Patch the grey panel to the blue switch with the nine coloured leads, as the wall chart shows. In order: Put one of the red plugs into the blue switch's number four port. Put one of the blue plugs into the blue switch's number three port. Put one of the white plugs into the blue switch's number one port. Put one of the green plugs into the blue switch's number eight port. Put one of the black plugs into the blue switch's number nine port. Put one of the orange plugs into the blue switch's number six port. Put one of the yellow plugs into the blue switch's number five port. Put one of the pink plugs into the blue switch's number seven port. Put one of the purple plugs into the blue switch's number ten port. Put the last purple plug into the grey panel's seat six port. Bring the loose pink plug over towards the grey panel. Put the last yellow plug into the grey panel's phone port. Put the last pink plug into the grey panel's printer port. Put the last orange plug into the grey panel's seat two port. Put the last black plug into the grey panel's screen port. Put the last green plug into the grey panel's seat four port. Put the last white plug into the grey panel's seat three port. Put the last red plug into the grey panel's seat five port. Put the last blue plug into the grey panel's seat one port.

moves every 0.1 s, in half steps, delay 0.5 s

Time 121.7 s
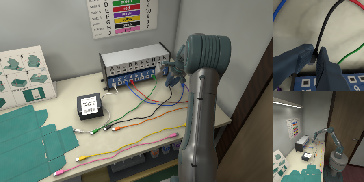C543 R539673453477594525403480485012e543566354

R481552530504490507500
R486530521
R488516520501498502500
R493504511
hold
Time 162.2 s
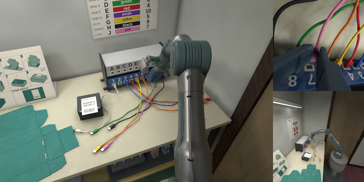C543 R513673461462591515411469467012e536574363

hold
R498496499
R496496499
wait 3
R499496502499498504500
R497496503500498506500
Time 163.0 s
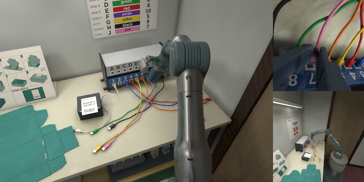C543 R512674462462591516411469466012e536576365

R496496507
R496496507499500502500
R496498507
R496498507
hold
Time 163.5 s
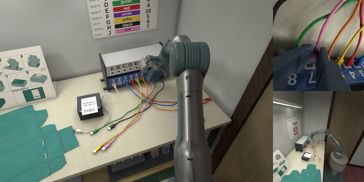C543 R512673462460590515412467465012e536576365

hold
hold
R495498509502500501500
R493498517504500501500
R492498523
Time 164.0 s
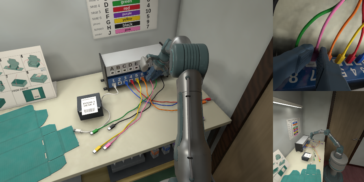C543 R511673464459590514413465465012e536579367

R492498523
R491500523506502500500
R493500519506502500500
R495498509
R498498506502502501500
R500498500
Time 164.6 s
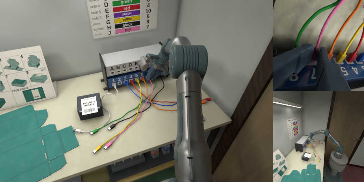C543 R511673466458590514413465465012e536580369

R501498496500500500500
hold
R501498496
hold
hold
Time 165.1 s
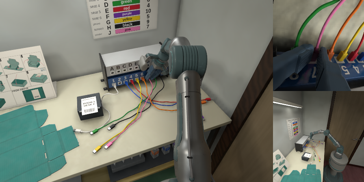C543 R510673467458590515413465465012e536581369

R499498496500500500510
R499498496500500500504
R502490494
R507482498
R505476497
R499482496
hold
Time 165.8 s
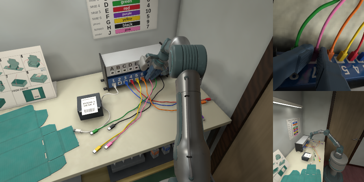C543 R510673467458590515413465465013e536580369

hold
hold
hold
hold
R513480489501508498500
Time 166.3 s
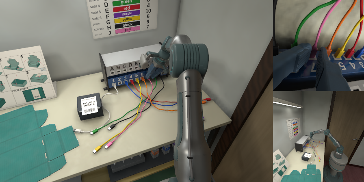C543 R511670466458590515413465465016e536579367

R526466480501518498522
R530464473501528498500
R525478473500536498500
R520486475500538498500
R520488474500538498500
R523488472500538498500
R525488473500538498500
